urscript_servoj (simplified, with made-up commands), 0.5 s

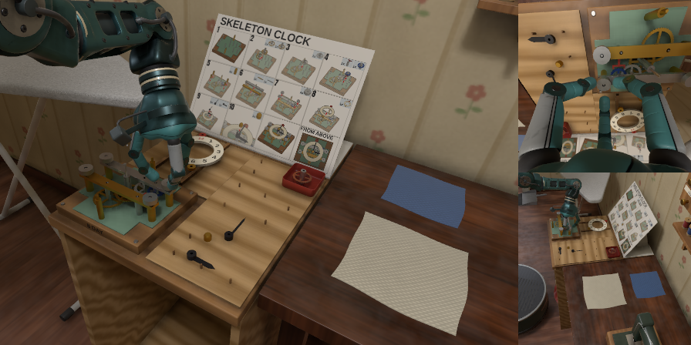R joints -31 23 56 -30 -106 -50, 427 144 852, 0 0 -100, 19 98 0, 30, tips 0 -23 152, 20 12 153, -20 12 152. Torso joints 831. Base. Camera 169 -356 1263, 56 59 -58, 76 -64 9
servoj([-0.5343, 0.4072, 0.9765, -0.5229, -1.8474, -0.8738])
rq_move(203)
set_thumb([0.000, -0.023, 0.152])
set_index([0.020, 0.012, 0.153])
set_middle([-0.020, 0.012, 0.152])
set_torso([0.831])
set_base([0.000, 0.000, 0.0000])

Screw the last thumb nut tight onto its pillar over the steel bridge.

servoj([-0.5746, 0.1379, 1.3745, -0.6786, -1.2817, -1.8275])
rq_move(204)
set_base([0.000, 0.000, 0.0001])
